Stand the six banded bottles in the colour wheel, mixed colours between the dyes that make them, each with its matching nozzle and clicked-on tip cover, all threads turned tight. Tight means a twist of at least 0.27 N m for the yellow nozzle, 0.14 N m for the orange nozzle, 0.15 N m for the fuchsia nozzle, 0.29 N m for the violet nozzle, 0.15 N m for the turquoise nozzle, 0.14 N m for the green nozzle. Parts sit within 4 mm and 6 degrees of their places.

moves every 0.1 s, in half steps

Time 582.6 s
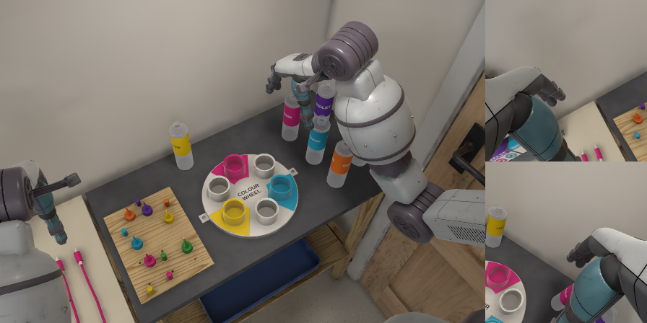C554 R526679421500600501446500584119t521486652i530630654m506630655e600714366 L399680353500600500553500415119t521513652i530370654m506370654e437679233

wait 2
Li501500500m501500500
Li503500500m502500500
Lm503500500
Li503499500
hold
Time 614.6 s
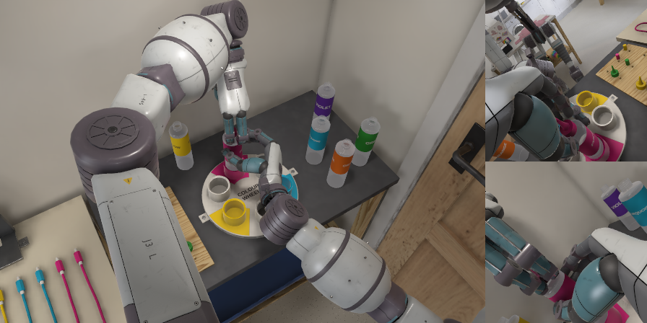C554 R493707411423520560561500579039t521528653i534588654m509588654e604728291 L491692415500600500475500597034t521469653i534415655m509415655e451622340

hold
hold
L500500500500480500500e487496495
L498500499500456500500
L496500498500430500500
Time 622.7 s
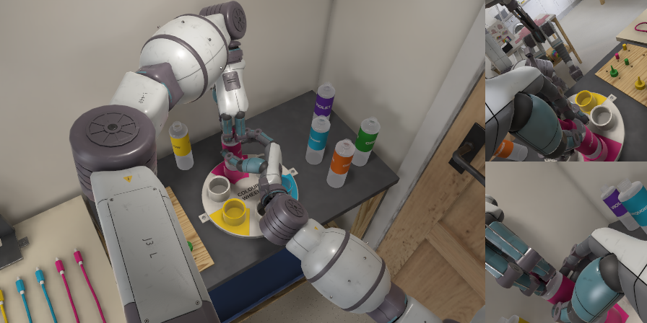C554 R493707411423520560561500579044t522524654i534589654m509588654e604729291 L490693415499600500475500597018t531462653i534422655m508425653e451621340

Rt500497500i500505500m500505500 Lt498504499i500496499m500494500
Rt500493499i500510500m499510500 Lt494509500i499492499m501488500
Rt499490499i500510500m500511500 Lt492509500i499491499m501487500
Rt500495500m500506501 Lt493505501i500495501m501494501
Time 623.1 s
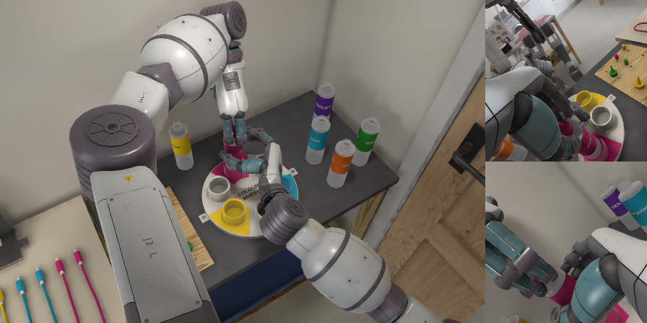C554 R493707411423520560561500579062t521516653i534598654m509598654e604728291 L490693415499600500475500597036t524470653i533414654m509413654e451621340

Ri500502500 Li500499501m500500501
Rt500501500
Lt499499500m500501500
hold
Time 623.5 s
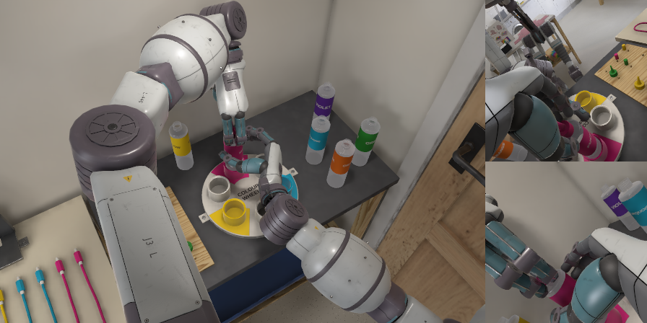C554 R493707411423520560561500579062t522516653i534599654m509599655e604728291 L490693415499600500475500597036t522470654i533414655m509414654e451621340

L500496500
L500484500e500486500
R505500496 L500468500e498478499
R516498488 L500456500e498474499
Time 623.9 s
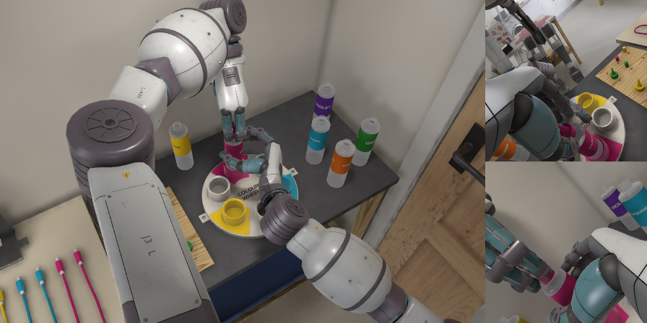C554 R493707411423520560561500579062t522516653i534599654m509599655e604728291 L490688415499600500475500597035t521470653i533414655m509414654e451618340

R533500473500502500500 L498458495500496500500e489480496
R556498456500504500500 L493466487500486500500e471484486
R577500442500506500500e563516443 L483474472500470500500e445488472
R591498434500508500500e575514434 L470476459500454500500e415490451
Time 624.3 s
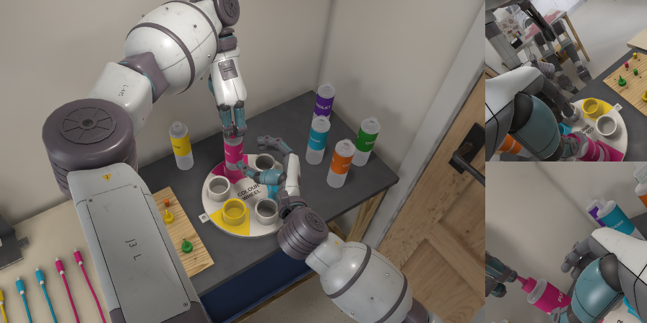C554 R506707401424521562564500577062t522516653i534599654m509599655e613731283 L488682411499600500462499592035t521470653i533414655m509414654e445615337

R598500430500508500500e581510428 L464474446498442499500e394490435
R602502431500508500500e584506423 L460476439498436499500e388492422
R604504436502508501500e584498423 L460476439499434497500e389492412
R607504442502510501500e582492422 L461478442499432497500e393492405
